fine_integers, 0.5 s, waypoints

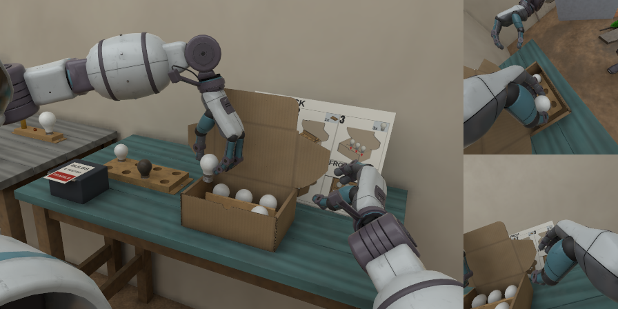R 816 -258 172, 52 75 -42, 83 -32 46, 60, tips 21 18 153, 30 98 155, 6 98 154. L 786 33 174, -1 33 -94, -3 94 33, 35, tips 21 -29 153, 33 -86 155, 9 -83 154. Base. Camera 23 -446 561, 81 45 -38, 49 -87 3
81585,-25815,17219,-18046,-16773,-15473,5973,2141,1774,15306,2982,9790,15464,584,9782,15421,78604,3258,17420,460,-30912,-5301,3489,2069,-2914,15301,3339,-8580,15467,887,-8308,15409,0,0,0

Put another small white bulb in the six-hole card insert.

81575,-25748,17237,-18044,-16781,-15469,5966,2151,1739,15306,2978,9800,15462,582,9760,15413,78714,2637,11957,342,-31017,-5149,1941,2169,-3823,15123,3258,-7873,15286,885,-8058,15319,-5,1,1
